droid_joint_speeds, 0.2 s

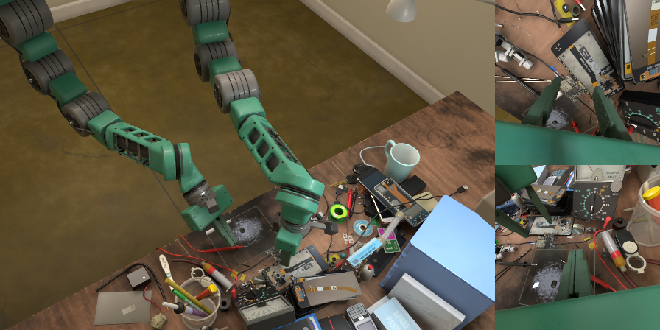R joints -36 18 39 55 159 70 -18, 618 205 55, 65 45 -61, 57 -82 0, 0. L joints 8 44 43 18 131 130 0, 648 333 40, 2 4 -100, 82 -57 -1, 56. Torso joints 168. Base. Camera 1097 78 992, -60 18 -78, 22 97 5

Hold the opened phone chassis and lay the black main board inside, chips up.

[0.00, 0.00, 0.00, 0.00, 0.00, 0.00, 0.00, 1.00, -0.02, -0.32, 0.35, 0.02, 0.03, -0.04, -0.83, 0.47, 0.000, 0.000, 0.000, 0.00]
